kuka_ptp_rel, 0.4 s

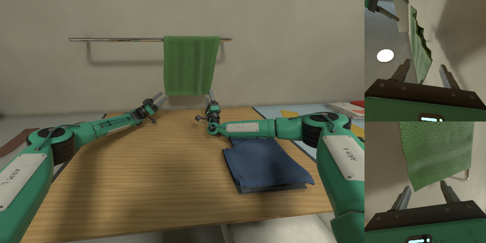R joints 93 39 -116 91 -46 -76 43, 797 -233 985, 84 1 55, -55 0 84, 70. L joints 86 20 -109 51 62 62 -137, 831 39 982, 29 -80 52, 94 34 -1, 70. Torso joints 461. Base. Head -6 34. Camera 144 -9 1270, 82 -8 -57, -10 -99 0

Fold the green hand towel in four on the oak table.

R: PTP_REL {A1 -2.45, A2 -4.03, A3 1.18, A4 -9.72, A5 -3.88, A6 0.58, A7 4.97}
L: PTP_REL {A1 0.13, A2 -3.58, A3 0.91, A4 -4.28, A5 -0.52, A6 -0.90, A7 1.73}
